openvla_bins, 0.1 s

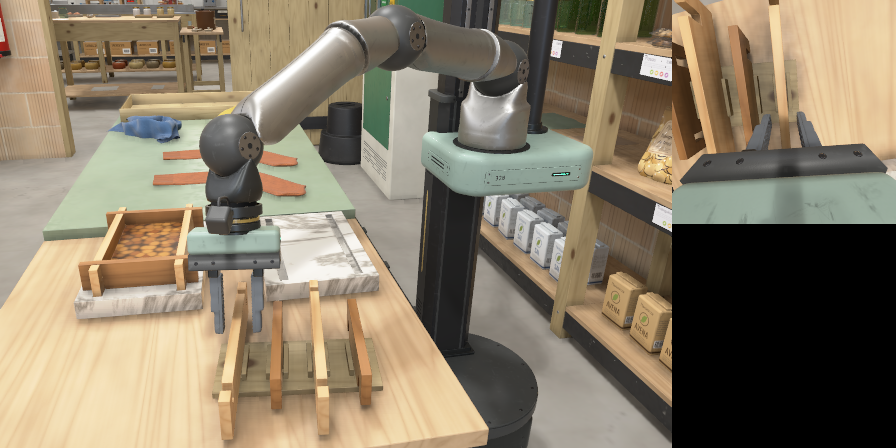R -125 125 725, 1 99 15, -100 2 -7, 36. Camera 443, 1 -92 -39

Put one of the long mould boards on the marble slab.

128 128 128 128 128 128 83
